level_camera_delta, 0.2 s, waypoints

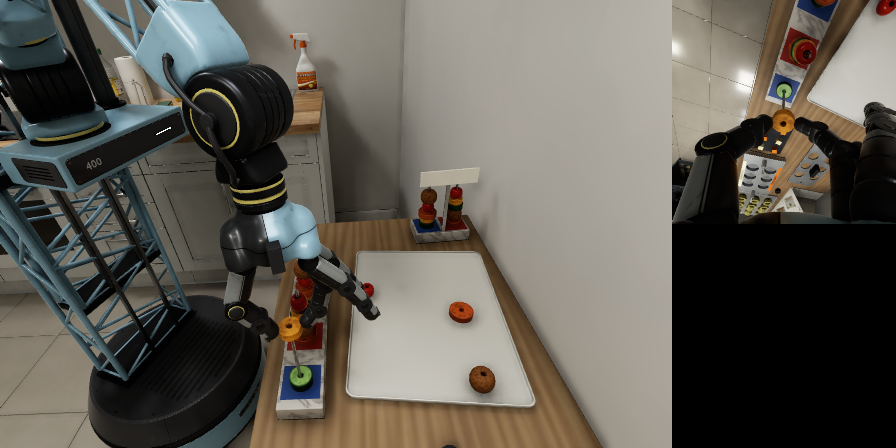R -92 369 320, 3 99 -11, 95 0 30, 28, tips 0 -27 176, 30 109 169, 0 24 178, -30 109 169. Camera 546, -4 56 83, 100 7 0

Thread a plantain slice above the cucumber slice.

R499524501500499500485t500503500i500500500m500496499r500501499
